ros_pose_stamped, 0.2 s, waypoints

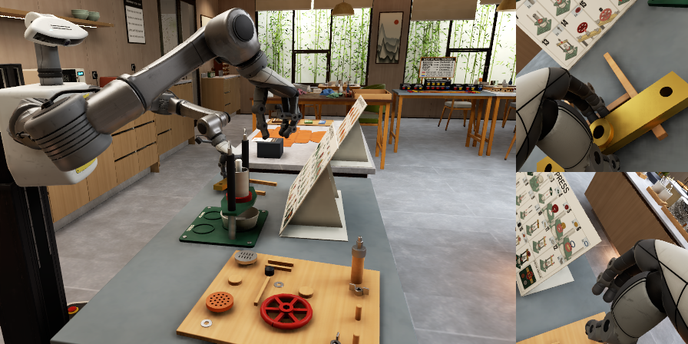R 657 -396 333, 0 0 -100, 94 35 0, 32, tips 15 27 134, 26 75 136, 6 75 135, -11 44 71. L 594 225 28, 0 0 -100, -84 54 0, 48, tips 13 -19 134, 25 -83 135, 7 -83 135, -11 -43 71. Base. Camera 511 -1221 492, 12 95 -29, 99 -13 -1
right_pose: {position: {x: 0.6574, y: -0.3955, z: 0.3327}, orientation: {x: -0.571, y: -0.821, z: 0.001, w: 0.000}}
right_gripper: {position: 0.0319}
right_thumb: {thumb_x: 0.0146, thumb_y: 0.0267, thumb_z: 0.1342}
right_index: {index_x: 0.0258, index_y: 0.0748, index_z: 0.1355}
right_middle: {middle_x: 0.0063, middle_y: 0.0748, middle_z: 0.1355}
right_ring: {ring_x: -0.0107, ring_y: 0.0436, ring_z: 0.0712}
left_pose: {position: {x: 0.5936, y: 0.2245, z: 0.0282}, orientation: {x: -0.482, y: 0.876, z: -0.001, w: 0.002}}
left_gripper: {position: 0.0476}
left_thumb: {thumb_x: 0.0134, thumb_y: -0.0192, thumb_z: 0.1340}
left_index: {index_x: 0.0254, index_y: -0.0830, index_z: 0.1352}
left_middle: {middle_x: 0.0069, middle_y: -0.0829, middle_z: 0.1354}
left_ring: {ring_x: -0.0105, ring_y: -0.0434, ring_z: 0.0711}
base: {forward: 0.0000, left: 0.0000, turn_left: 0.000}

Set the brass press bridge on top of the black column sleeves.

right_pose: {position: {x: 0.6573, y: -0.3953, z: 0.3327}, orientation: {x: -0.571, y: -0.821, z: 0.001, w: 0.000}}
right_gripper: {position: 0.0320}
right_thumb: {thumb_x: 0.0148, thumb_y: 0.0266, thumb_z: 0.1342}
right_index: {index_x: 0.0258, index_y: 0.0747, index_z: 0.1356}
right_ring: {ring_x: -0.0113, ring_y: 0.0431, ring_z: 0.0706}
left_pose: {position: {x: 0.5936, y: 0.2246, z: 0.0283}, orientation: {x: -0.482, y: 0.876, z: -0.001, w: 0.002}}
left_gripper: {position: 0.0401}
left_thumb: {thumb_x: 0.0143, thumb_y: -0.0227, thumb_z: 0.1340}
left_index: {index_x: 0.0254, index_y: -0.0789, index_z: 0.1352}
left_middle: {middle_x: 0.0069, middle_y: -0.0779, middle_z: 0.1354}
left_ring: {ring_x: -0.0105, ring_y: -0.0435, ring_z: 0.0708}
base: {forward: -0.0002, left: 0.0000, turn_left: 0.000}
